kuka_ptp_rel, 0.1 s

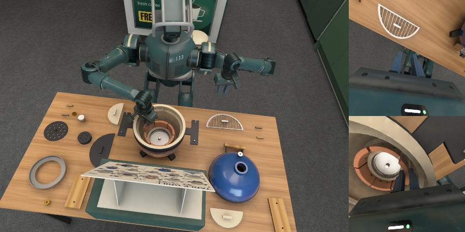R joints 106 25 -95 94 -72 91 -81, 444 -67 913, -6 2 -100, -50 -86 1, 12. L joints 119 80 -77 133 -56 114 -104, 257 303 1001, 1 0 -100, 25 -97 1, 24. Torso joints 258. Base. Camera 1034 78 1879, -56 -1 -83, -10 99 5

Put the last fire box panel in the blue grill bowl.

R: PTP_REL {A1 -0.16, A2 0.02, A3 -0.08, A4 0.06, A5 -0.15, A6 -0.14, A7 0.01}
R: GRIP(0.2)
